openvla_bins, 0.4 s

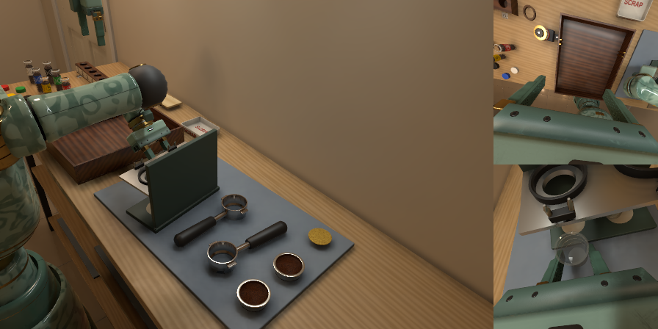R -229 0 1106, 52 85 6, -62 42 -66, 44. L -466 -388 1168, -5 82 57, 65 46 -61, 110. Base. Camera 694, 4 -82 -56

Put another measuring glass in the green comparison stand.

154 145 115 128 128 128 75 128 128 128 128 128 128 255 128 128 128
